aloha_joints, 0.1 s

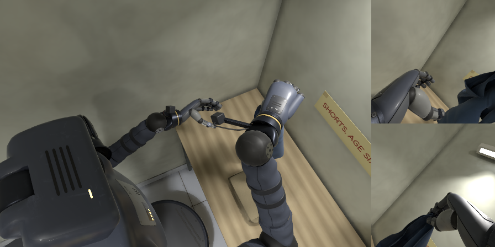R joints 58 10 -36 119 14 -85 28, 575 4 1352, 61 20 -76, 69 34 64, 0, tips 17 39 125, 22 54 127, 3 48 126, -12 47 122, -28 49 109. L joints -14 12 -2 132 15 -42 76, 491 164 1102, 60 -73 -34, -77 -63 0, 69, tips 15 -5 125, 21 -89 126, 4 -89 125, -13 -89 122, -28 -91 108. Torso joints 849. Base. Camera 204 -183 1916, 19 42 -89, 82 -56 -9
[-0.250, 0.205, -0.034, 2.310, 0.255, -0.741, 1.321, 0.72, 0.015, -0.005, 0.125, 0.021, -0.089, 0.126, 0.004, -0.089, 0.125, -0.013, -0.089, 0.122, -0.028, -0.091, 0.108, 1.006, 0.174, -0.631, 2.081, 0.243, -1.491, 0.492, 0.00, 0.017, 0.039, 0.125, 0.022, 0.054, 0.127, 0.003, 0.048, 0.126, -0.012, 0.047, 0.122, -0.028, 0.049, 0.109, 0.849, 0.000, 0.000, 0.000]

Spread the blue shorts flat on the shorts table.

[-0.158, 0.202, -0.139, 2.273, 0.101, -0.803, 1.436, 0.73, 0.015, -0.004, 0.125, 0.021, -0.089, 0.126, 0.004, -0.089, 0.125, -0.012, -0.089, 0.122, -0.028, -0.091, 0.108, 1.007, 0.174, -0.630, 2.081, 0.244, -1.492, 0.492, 0.00, 0.020, 0.078, 0.105, 0.019, 0.032, 0.117, 0.005, 0.037, 0.120, -0.012, 0.047, 0.122, -0.027, 0.050, 0.109, 0.849, 0.000, 0.000, 0.000]
